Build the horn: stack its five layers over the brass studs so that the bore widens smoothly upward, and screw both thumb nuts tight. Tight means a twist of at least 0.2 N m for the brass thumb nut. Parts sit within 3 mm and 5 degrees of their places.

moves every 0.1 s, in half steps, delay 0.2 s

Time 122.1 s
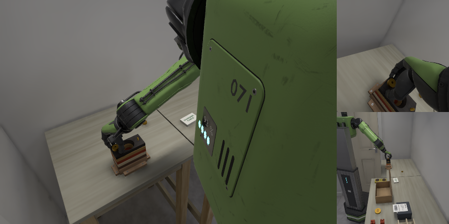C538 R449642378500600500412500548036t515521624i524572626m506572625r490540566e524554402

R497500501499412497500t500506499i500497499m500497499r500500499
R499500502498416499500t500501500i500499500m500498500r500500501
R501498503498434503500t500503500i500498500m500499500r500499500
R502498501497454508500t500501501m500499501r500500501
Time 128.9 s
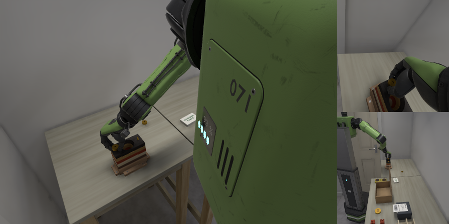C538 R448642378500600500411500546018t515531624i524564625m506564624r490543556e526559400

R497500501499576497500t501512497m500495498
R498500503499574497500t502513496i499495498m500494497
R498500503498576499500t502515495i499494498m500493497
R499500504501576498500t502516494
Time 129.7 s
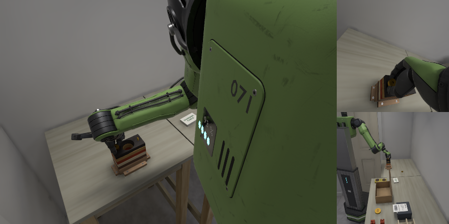C538 R448642378499600499507501600017t515531624i523563625m506564624r490543556e515587376

R501500503503516499500t500501500i499500500m500500499
R501500503501506498500t500499500i499502500m500501500
R501500503500502500500t500499500i500503500m500503500
R501500503500492500500t501498499i500504500m500504500
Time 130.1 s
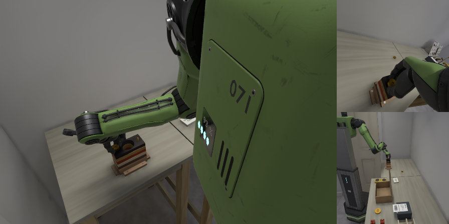C538 R448642378500600501528499596020t515528624i523563625m506564624r490543556e512589373

R499500502497474501500t501495499i500506500m500506500r500499502
R500500500496450499500t500494500i500505501m500505501r500499505
R503500499496428499500i501504501r500499505
R502500497497416501500t500498501m500502501r500499506
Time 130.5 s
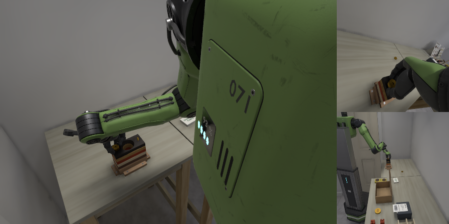C538 R448642378500600500514500599029t516524623i523569625m506570624r490542557e516586377

R501500496499414502500i501502500m500501500r500499505
R501502496501414503500r500499504
R501502496501414503500
R499502497502414501500
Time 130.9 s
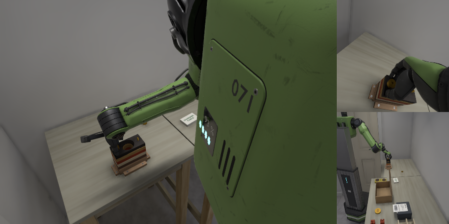C538 R448642378501600499453501588036t515521624i524572625m506572625r490541564e526573390

R501500498500414500500
R502500501498414499500t499504500i500498500m500499500
R501500503498412496500t500510498i499495499m500496499r500500498
R497502501499412497500t501516496i499492498m500492498r500500497
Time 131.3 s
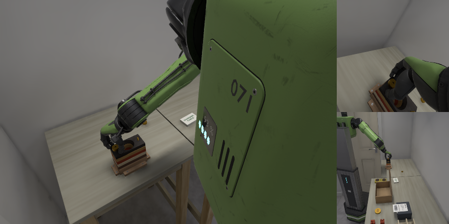C538 R449642378501600500409500541036t516522624i524573625m506572625r490540566e523552404

R497502501498414499500t500498500i500500501m500500501r500500501
R499498502498424503500t499496501i500503501m500502501
R498498503500442507500t499501500i500501500m500501500r500500501
R499500502500466507500t500512498i499494499m500496499r500500497
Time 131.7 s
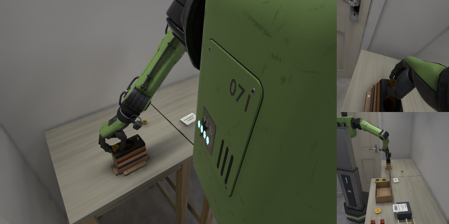C538 R449642378502600501403502476024t516528623i523569625m506567624r490540565e512538409

R502500501499484504500t501517496i499491498m500492498
Rt501515496r500500497
Rt501515495i500493498m500494498r500500497
Rt501514496m500493498
